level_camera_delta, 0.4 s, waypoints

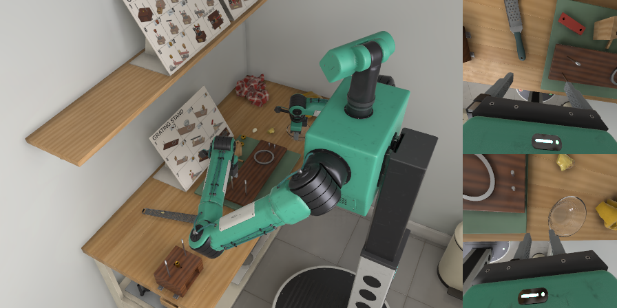R 227 1371 1537, 5 98 21, 23 -22 95, 38. L -89 1300 1173, 0 100 0, 51 0 86, 110. Base. Camera 1483, -4 69 72, 100 6 0

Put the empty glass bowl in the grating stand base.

R524535526520472498500 L500500500500500500500 B500500500
